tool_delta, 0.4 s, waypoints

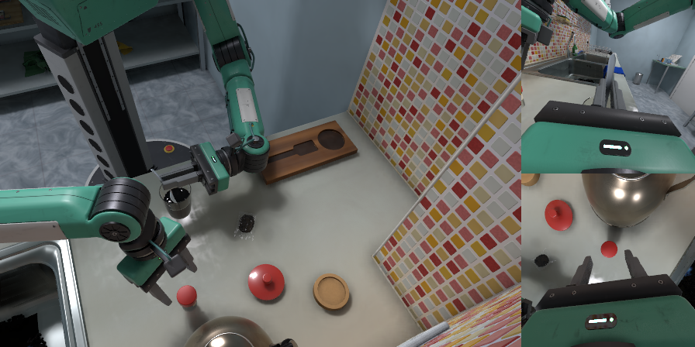R -109 651 218, 29 94 -18, -53 1 -85, 62. L -157 632 426, -88 -8 -47, -47 0 88, 10. Base. Camera 755, 5 81 58, 100 -7 0

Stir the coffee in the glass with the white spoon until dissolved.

R500500501 L501489487500500500497 B500500500
